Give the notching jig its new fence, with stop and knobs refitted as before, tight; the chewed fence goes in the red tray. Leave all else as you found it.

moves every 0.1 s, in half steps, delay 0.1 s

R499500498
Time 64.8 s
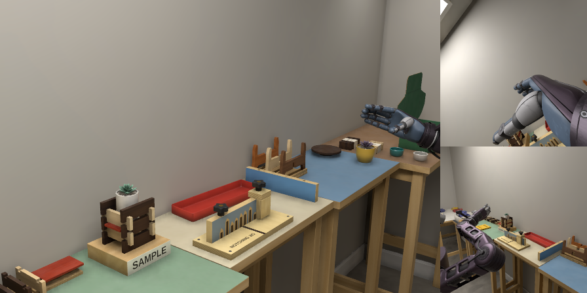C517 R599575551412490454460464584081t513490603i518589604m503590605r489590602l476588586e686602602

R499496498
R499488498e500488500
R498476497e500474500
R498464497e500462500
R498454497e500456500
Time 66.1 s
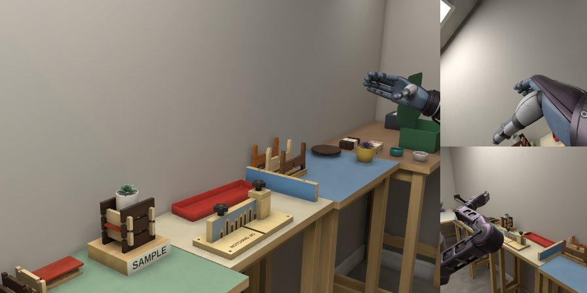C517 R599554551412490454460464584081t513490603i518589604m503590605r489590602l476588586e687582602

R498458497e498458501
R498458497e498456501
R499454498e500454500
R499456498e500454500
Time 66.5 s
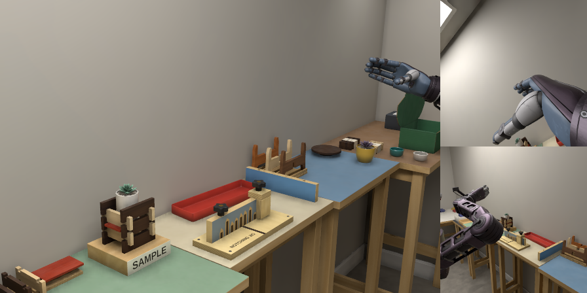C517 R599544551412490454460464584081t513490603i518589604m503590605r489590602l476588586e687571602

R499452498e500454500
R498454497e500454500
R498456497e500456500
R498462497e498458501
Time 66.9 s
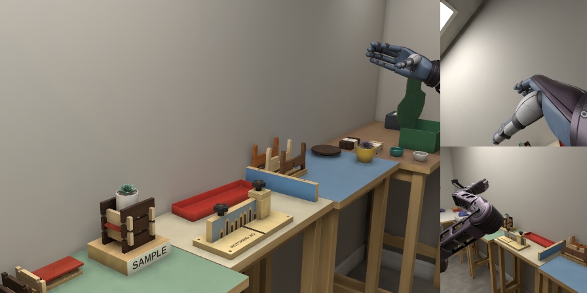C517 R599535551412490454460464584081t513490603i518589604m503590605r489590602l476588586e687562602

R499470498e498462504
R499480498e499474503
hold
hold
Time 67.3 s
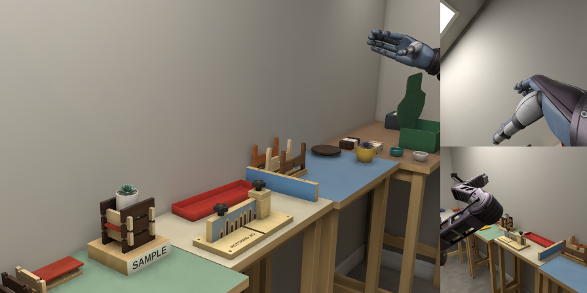C517 R599530551412490454460464584081t513490603i518589604m503590605r489590602l476588586e686557603

hold
R498498497 B502504500
B506512500
B511522500
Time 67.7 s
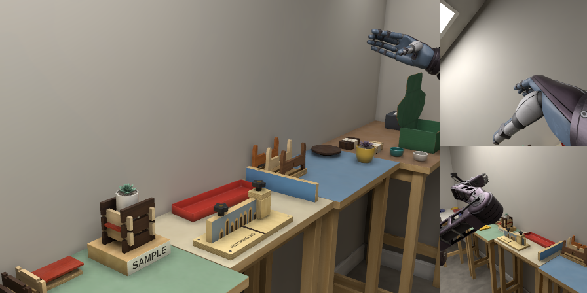C517 R599530551412490454460464584081t513490603i518589604m503590605r489590602l476588586e684557602

B515532500
B519541500
B523549500
B526555500
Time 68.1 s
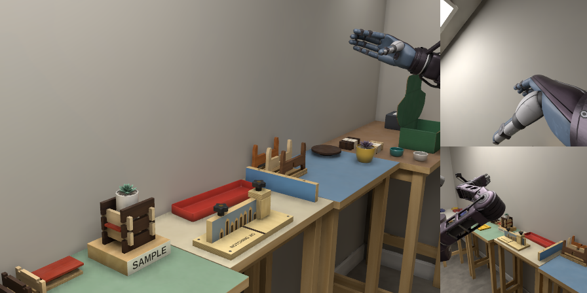C517 R585530549412490454460464584081t513490603i518589604m503590605r489590602l476588586e672557600

B529559500
B530561500
B530562500
B529562500
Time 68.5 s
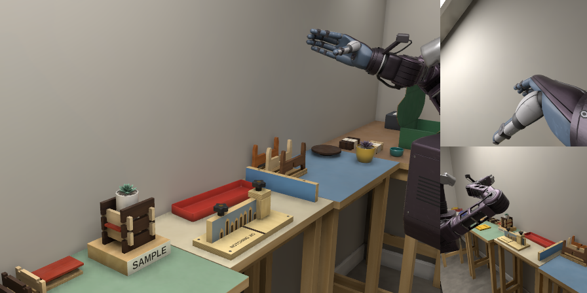C517 R554530546412490454460464584081t513490603i518589604m503590605r489590602l476588586e638557597

B527558500
B526554500
B524549500
B520541500
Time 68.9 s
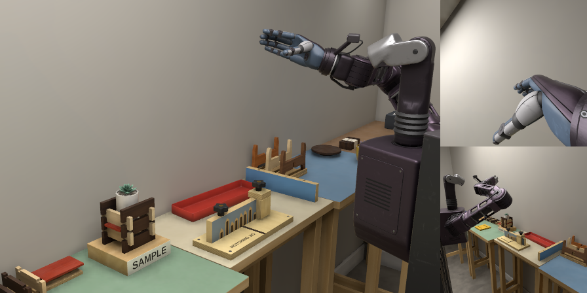C517 R528530543412490454460464584081t513490603i518589604m503590605r489590602l476588586e613557594

B515531500
B510522500
B505512499
hold
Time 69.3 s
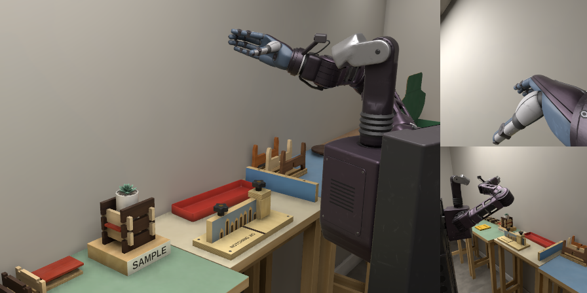C517 R514530541412491454460464584081t513490603i518589604m503590605r489590602l476588586e603557593

hold
hold
hold
hold
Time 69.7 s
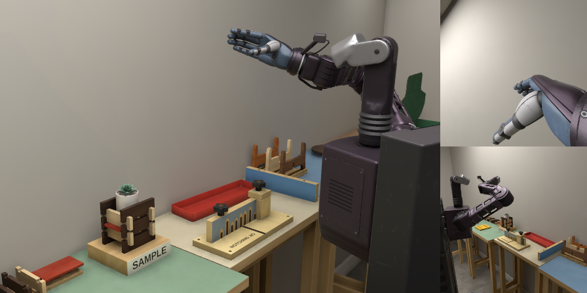C517 R515530542412490454460464584081t513490603i518589604m503590605r489590602l476588586e602557592

hold
Rr500499500
Ri501500500m501500500r500483501l501493503
Ri502500500r501456489l503469505
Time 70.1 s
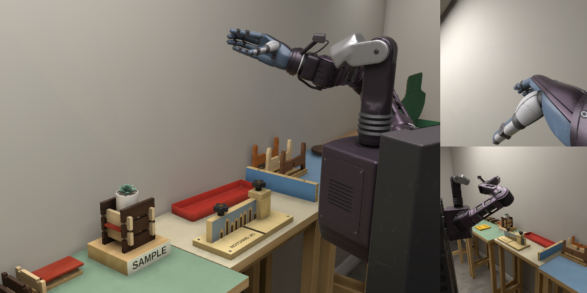C517 R514530541412490454460464584081t513490603i518589604m503590605r489590602l476588586e602557592

Rm502500500r502447464l506449488
Rr502465456l505455464
Rr501488466l505478461
hold
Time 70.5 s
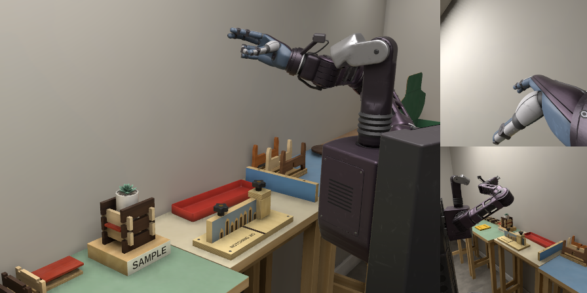C517 R514530541412490454460464584081t513490603i520589604m505590605r491534564l483533565e602557592

Rr500500496
Rr500500498
R498502497499498498500r500500499l500500499
R494508494497496495500l500500499
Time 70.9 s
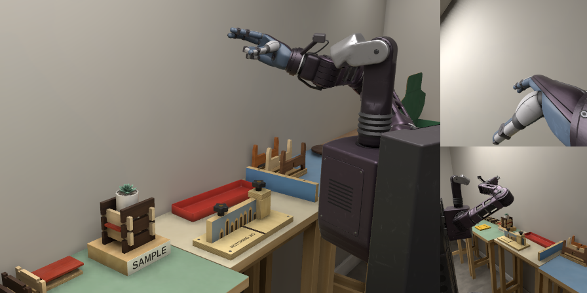C517 R514530541412491454460464584081t513489603i520589604m505590605r491534556l482533551e602557593

R489518491491494489500
R483528485486490486500e495496496
R478536481480484477500e497494495
R477546477474482472500e495494496
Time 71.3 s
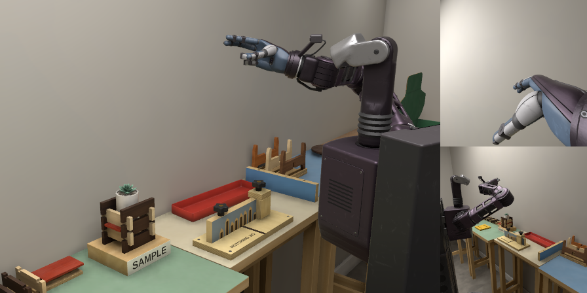C517 R512535539414494449451476584081t513489603i520589604m505590605r491534555l482533550e601557592

R477554472466480467500e491496497
R478562467461478463500e491496497
R480564463453476459500e492494496
R484570458444474453500e489494495
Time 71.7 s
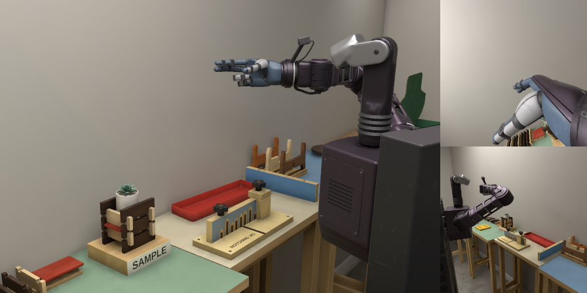C517 R508547533422499437437512577081t513489603i520589604m505590605r491534555l482533550e599556591

R488570453437476449500e487494494
R494568448429478444500e486494493
R498562446422482441500e487492492
R502556446416486439500e484492491
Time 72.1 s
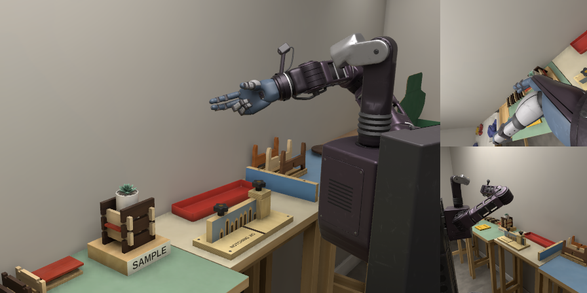C517 R507560523431492428442566548081t513489603i520589604m505590605r491534555l482533550e596555590

R504546445411490435500e483492492
R503532447404496432500e482492491
R499522452398504431500e481494489
R492512460394510429500e481494489
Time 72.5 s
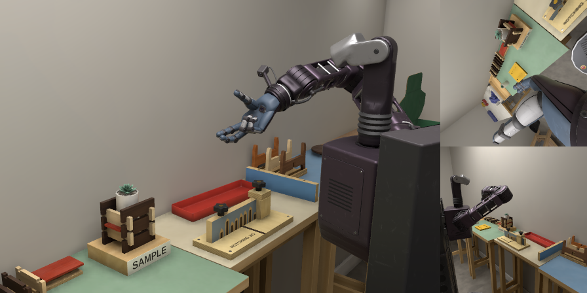C517 R507567514426478436480597489081t513489603i520589604m505590605r491534555l482533550e593553588

R484502470391516426500e479496490
R473496482388524426500e479496490
R462494497388532426500
R452496511388540426500
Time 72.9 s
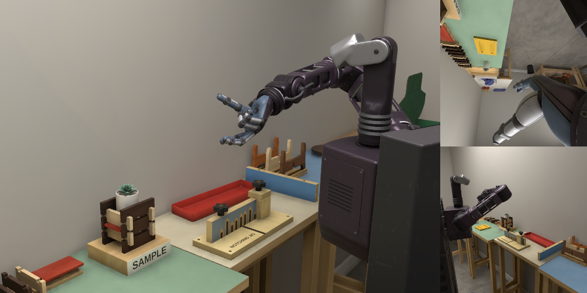C517 R502566511408482467515563423081t513489603i520589604m505590605r491534555l482533550e588552586

R444502528387546429500
R440510543390552432500e482494488
R437522557393558434500e481498489
R440536569398564438500e481496489
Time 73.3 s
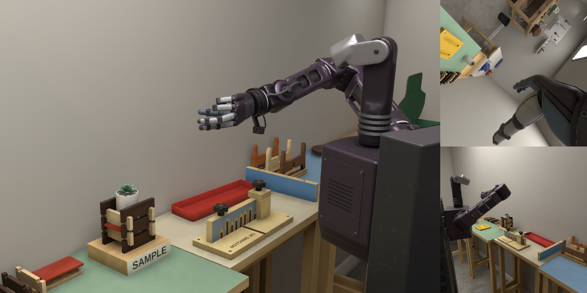C517 R490569520402517503495487401081t513489603i520589604m505590605r491534555l482533550e584551584

R445548580402570440500
R456560585408574446500
R470570588416576450500
R486578587421578454500
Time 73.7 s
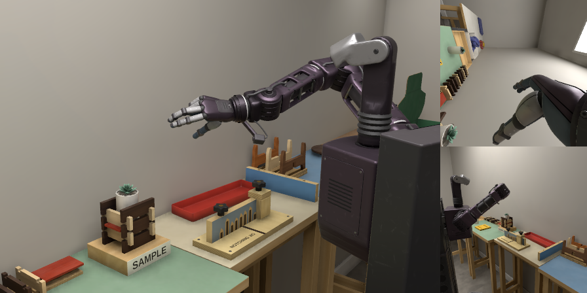C517 R481582538424561522440445442081t513489603i520589604m505590605r491534555l482533550e581550581

R501580584429578456500e486494486
R512582579436580459500e486492483
R523578571444578463500e486490483
R534574562453574466500e487494487
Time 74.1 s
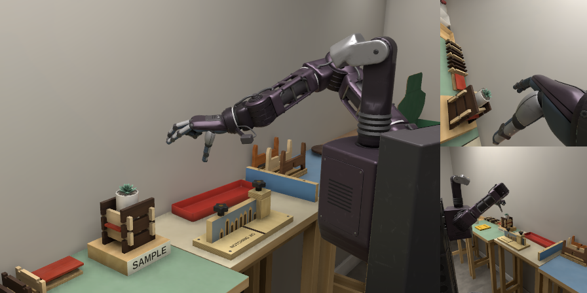C517 R484599554457588519411455509081t513489603i520589604m505590605r491534555l482533550e578550579

R543568553460570469500e488494489
R548562543467566472500e489496488
R549552534472560473500e489496488
R547544527479554476500e491496489
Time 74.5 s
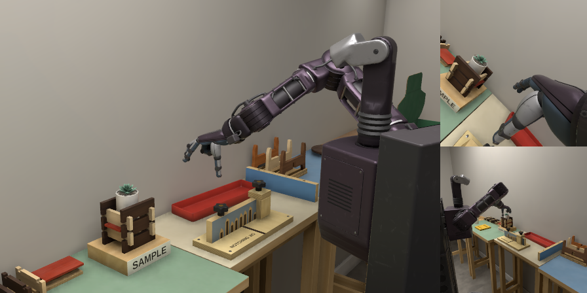C517 R494612564482598510420480557081t513489603i520589604m505590605r491534555l482533550e576549577

R542536520483546478500e492496491
R538530513486540483500e493498493
R533522509488532486500e494498494
R526516507492524488500
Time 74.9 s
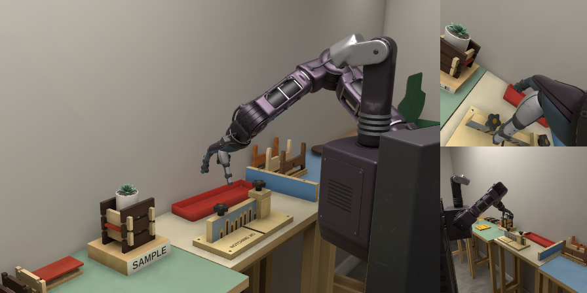C517 R503619567496600502439496579081t513489603i520589604m505590605r491534555l482533550e575549576

R517510503496516491500
R509506499499508496500
hold
R501500497500500500500
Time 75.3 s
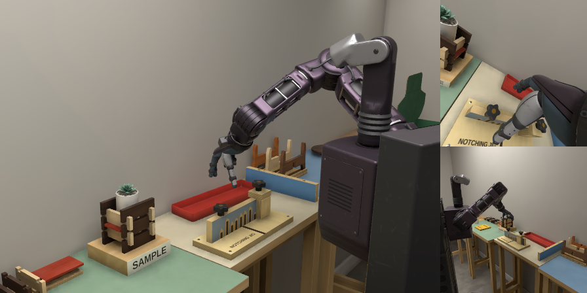C517 R505620567500600500445500583081t513489603i520589604m505590605r491534555l482533550e574548575

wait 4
R501498497
hold
hold
hold
R499518498t500509501i500488501m500491500
R497536499t500512501i500485501m500488500
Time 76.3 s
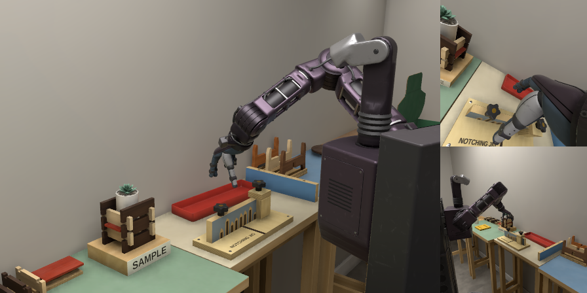C517 R505620567500600500445500583081t513490603i520588604m505589605r491534555l482533550e574548576

R496558501t500513501i500487500m500488500
R494566502t500512500i500490500m500488500
R494568502t500505500i500495500m500490500
R497560502t500505500i500495500m500495500e480552521
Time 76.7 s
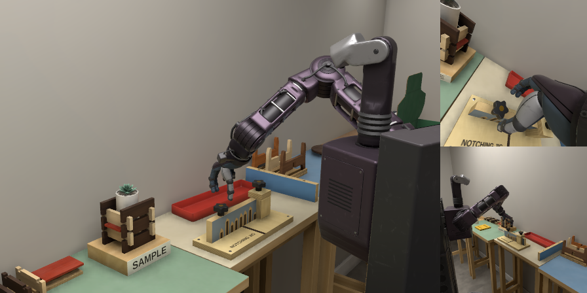C517 R504633568500600500444500583052t513506605i520570605m505572605r491534555l482533550e569556578

R497544499t500505500i500495500m500495500e487552523
R500528500i500495500m500495500e493538519
R502514499t500504500i500495500m500495500
R501504497t500504500i500495500m500495500
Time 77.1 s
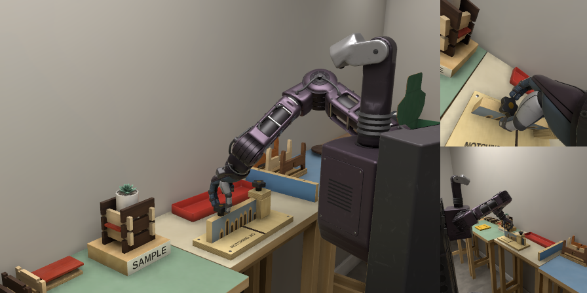C517 R504640568500600500445500583042t513511605i520565605m505566605r491534555l482533550e567563581

Rt500504500i500499500m500495500
Rt500504500m500495500
Rt500504500i500501500m500500499
Rt500505500
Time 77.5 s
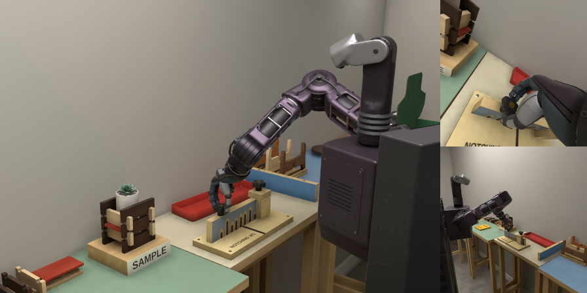C517 R504640568500600500445500583035t513516605i520565606m505563606r491534555l482533550e567563581

Rt500505500m500501500
Rt500505500
Rt500505500i500499500
Rt500502500
Rt501514496i499491499m500492498r500500499l500500499
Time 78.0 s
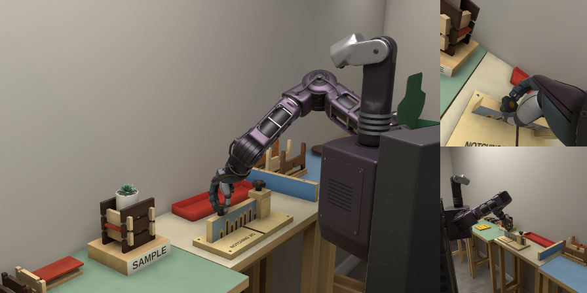C517 R504640568500600500445500583031t513521605i520565606m505564606r491534555l482533550e567563581

Rt503529488i498484496m500484494r500500497l501500498
Rt505539479i498478493m499479491
Rt505537480i498480494l501500498
Rt505538480i498479494m500479492r500500498l501500498
Rm501481492r500500498
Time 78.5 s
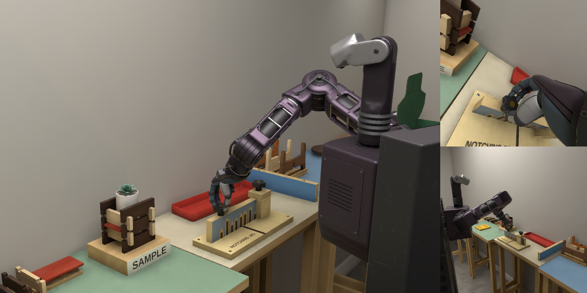C517 R504640568500600500444500583023t513525604i521562605m504558604r492533552l483533548e567563581

Rm501485494r500500498l500500498
hold
Rr500500498l500500498
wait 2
R498498501500458500500r500501498l500501499
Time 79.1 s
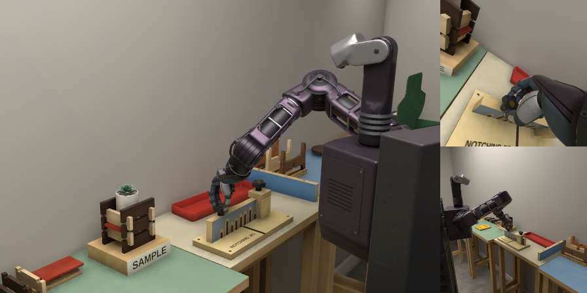C517 R504640568500600500445500583023t513525604i522561605m504558604r492533549l482533545e567563581

R498500501500416500500
R499498503500390500500
R498498501500390500500e571526551
R498500501500400500500i495479493r500501499l500501499
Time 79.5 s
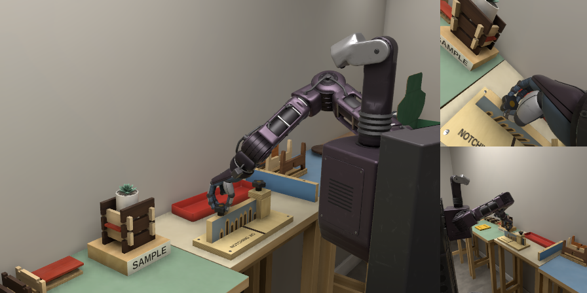C517 R505640568501600500410501543022t514525604i523560605m504558604r492534548l482534544e579566590

R498500501499412503500
R496498501499426503500t502529487i496486496m501488496r500501500
R492498498501454502500t500510497i499495499m501496499r500500501
R491498497501480502500t500499500i501501500m500501500r500499501l500499501
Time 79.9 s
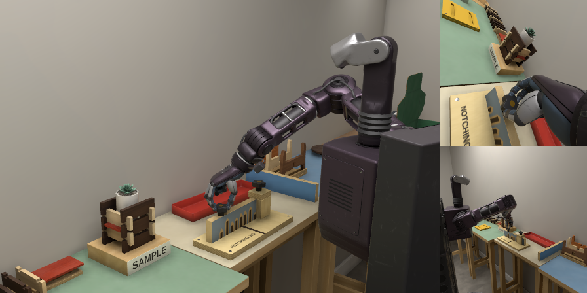C517 R504640569500600500401500488021t514525604i522559605m503558604r492535547l482535543e584568593

R488498496500494500500t500497500i501503500m500504500r500499500e492498496
R487498494t500497500i500506500m500506500
R488500496t499491500i499509500m501511501r500500503l501499502
R491500497500502500500t498492499i498504500m502506501l501498503
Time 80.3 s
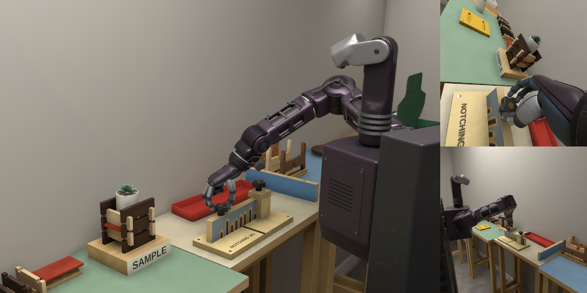C517 R503640568500600500401500483034t514516605i523564605m503563604r492534548l482534544e583568593

R489500505500508500500i498501500m502501501r500500503l501499504
R484500516500516500500t498497499i498498500r499501503l500500503e493508500
R480498523500520500500t498499500r500500503l500500502e493518504
R475498524501522502500t497501500r500500503l500500502e489518502
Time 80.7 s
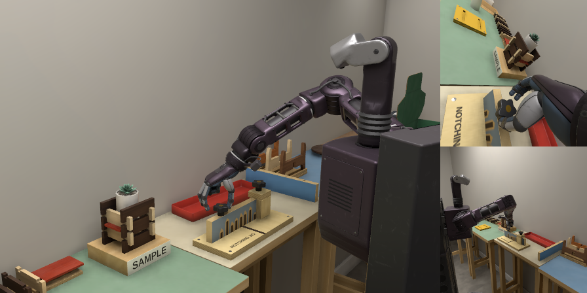C517 R500640570500600500400500490045t514508604i521566605m505566605r492534552l482533548e581570593

R464500514501522502500t497504500e474508491
R456500498500520500500t497506500r500500502
R461500478500520500500t499508500
R474498462500520500500t501509500
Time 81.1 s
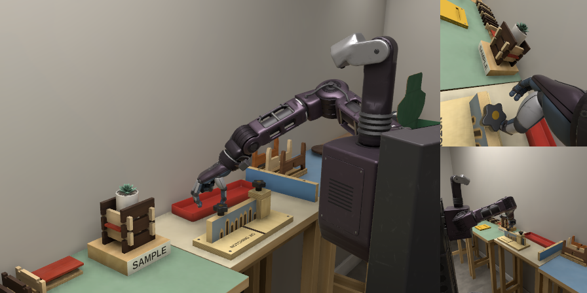C517 R494640573500600499400500505046t509507604i520566605m505566605r492534555l482532550e576571590

R500498454501522502500t504507501
R522498457500522500500t507504501
R541500475500522500500t507500501
R551500497500520500500t506495501
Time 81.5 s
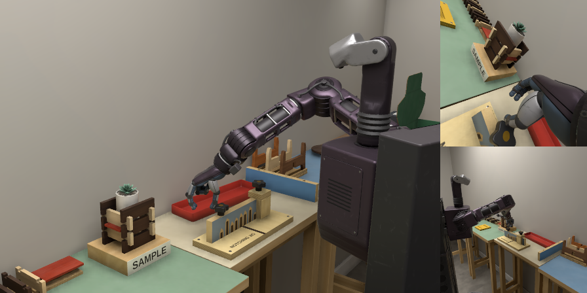C517 R494639566500600500402500519033t511520604i520566605m505566605r492534556l482532550e574568588

R547502524500520500500t503492501e532488512
R533502543502522499500t499490501e529492512
R511502553502522499500t493491501e514498507
R488500554502522499500t493495500
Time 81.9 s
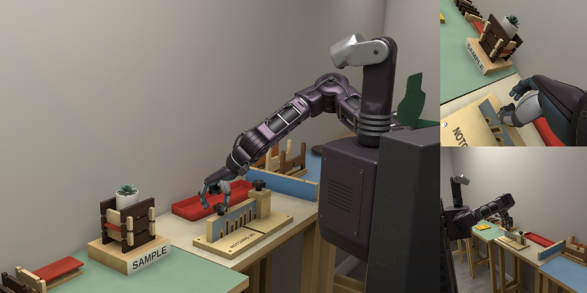C517 R501639570500600500406500533042t522511605i520566605m505566605r492534556l482532550e579567590

R465500538500520500500t491502500
R452500515500520500500t492507499
R455500487500520500500t495510499
R468500466502522499500t500511500
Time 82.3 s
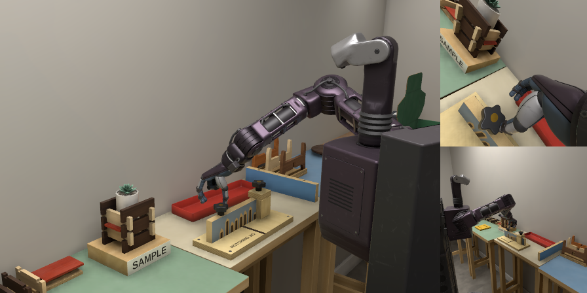C517 R495639577500600500411500546047t508506604i520566605m505566605r492534556l482532550e573568588

R492500452500522500500t504508500
R514500452500522500500t506504501e481484479
R537500466500520500500t507499501
R550500485500520500500t506493501
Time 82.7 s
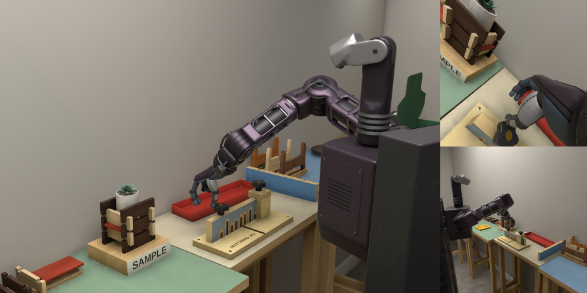C517 R493639570500600500418500557032t509521603i520566605m505566605r492534556l482532550e569567584

R553502510500520500500t502489501
R545502535501522497500t497488501
R524502551501522497500t492490501
R501500555500522500500
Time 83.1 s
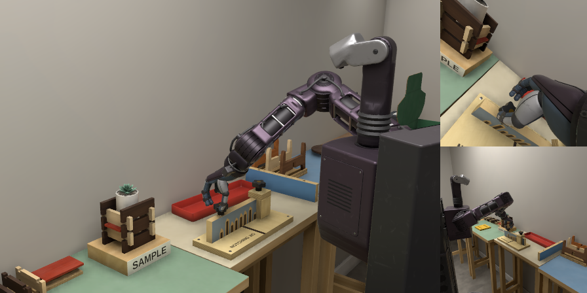C517 R503639572500600500428500570044t520509605i520566605m505566605r492534556l482532550e573565586

R477500542500520500500t491503500e486506493
R461500524500520500500t494508500e468506481
R455500497502520499500t498510500e455508472
R463500474502522499500t503510500e454518475
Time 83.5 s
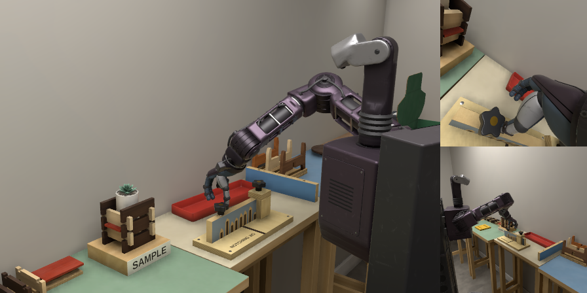C517 R498639579499600500439500579047t506506604i520566605m505566605r492534556l482532550e569566584

R483500456500522500500t506507500e464522483
R505502451500522500500t507503500e477524491
R529500457500520500500t507498501e494516502
R548502471499520498500t505493501e506508508
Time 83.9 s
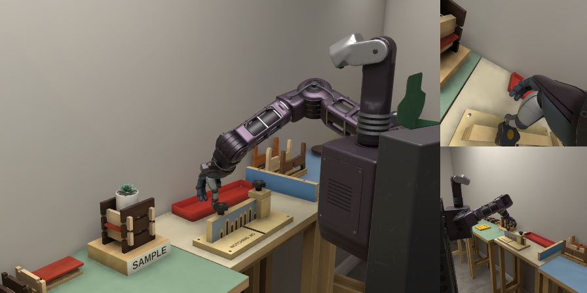C517 R495639573499600500450500586032t510521603i520566605m505566605r492534556l482532550e564569582

R554502498499520498500t500490501e518488509
R553502522501522497500t495489501e522472504
R536500543502522499500t492492501e518468498
R516500552502522499500t491499500e508474494
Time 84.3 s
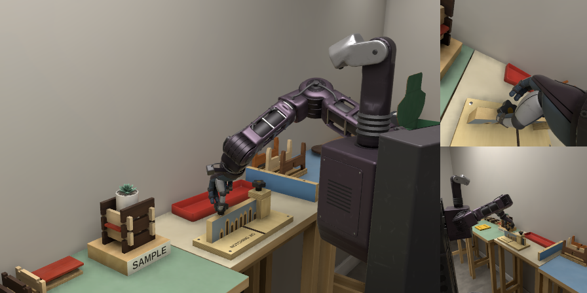C517 R505639572500600500464500593046t520507604i520566605m505566605r492534556l482532550e567566582

R488500547500520500500t492506500e492494491
R468500531500520500500t496510500e477516491
R457500505499520498500t501511500e467530486
R457500483499520498500t505510500e457520471
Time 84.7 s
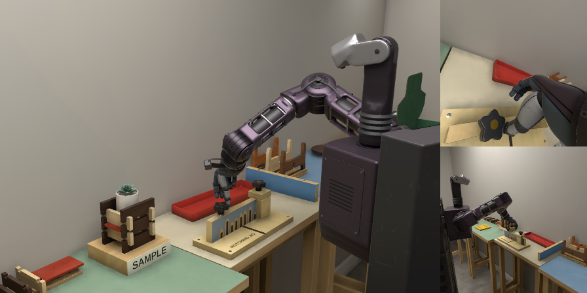C517 R503638580500600500478500597044t505509604i520566605m505566605r492534556l482532550e564568581

R472502461500514500500t507505500e461502463
R490500449t508501501e473488467
R515500451t507497501e491480479
R535500462t504493501
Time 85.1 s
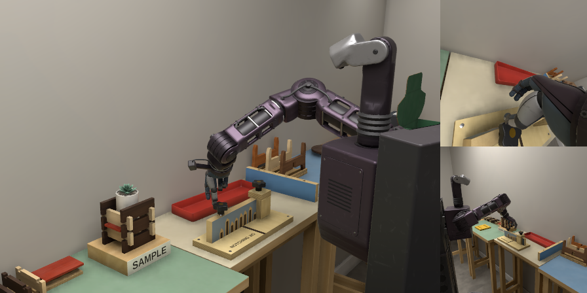C517 R498638574499600500485500599032t513521604i520566605m505566605r492534556l482532550e559566575

R538500482t500492501
R533500495t495492501
R521500503t493494500
Rt492497500
